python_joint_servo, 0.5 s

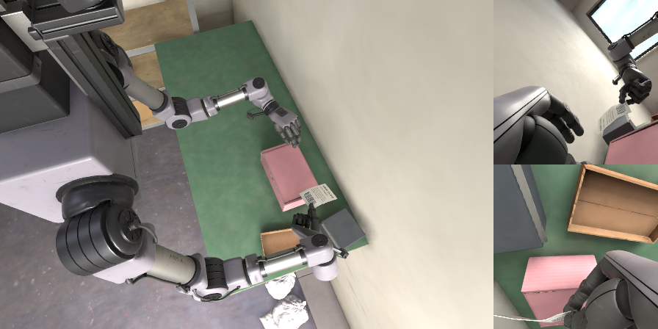R joints 14 14 82 69 -88 131, 520 -171 145, 45 89 -3, -41 18 -90, 0, tips 14 40 124, 21 49 125, 5 45 65, -12 42 58, -28 40 53. L joints 16 6 82 82 -72 -76, 544 78 178, 23 -64 -73, -29 68 -68, 32, tips 15 -23 125, 23 -70 125, 5 -70 126, -11 -40 66, -27 -38 60. Torso joints 634. Base. Camera 255 -382 1057, 10 43 -90, 96 -29 -3
right.servo_j([0.238, 0.240, 1.435, 1.204, -1.541, 2.284])
right.gripper.move(0.000)
right.move_thumb(0.014, 0.040, 0.124)
right.move_index(0.021, 0.049, 0.125)
right.move_middle(0.005, 0.045, 0.065)
right.move_ring(-0.012, 0.042, 0.058)
right.move_little(-0.028, 0.040, 0.053)
left.servo_j([0.285, 0.097, 1.428, 1.427, -1.254, -1.327])
left.gripper.move(0.032)
left.move_thumb(0.015, -0.023, 0.125)
left.move_index(0.023, -0.070, 0.125)
left.move_middle(0.005, -0.070, 0.126)
left.move_ring(-0.011, -0.040, 0.066)
left.move_little(-0.027, -0.038, 0.060)
torso.move(0.634)
base.move(0.000, 0.000, 0.000)

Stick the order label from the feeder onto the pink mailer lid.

right.servo_j([0.209, 0.037, 1.529, 1.144, -1.629, 2.681])
right.move_thumb(0.017, 0.047, 0.122)
right.move_index(0.020, 0.045, 0.124)
right.move_middle(0.005, 0.045, 0.064)
right.move_ring(-0.012, 0.043, 0.058)
right.move_little(-0.027, 0.039, 0.053)
left.move_ring(-0.011, -0.040, 0.065)
left.move_little(-0.027, -0.038, 0.059)
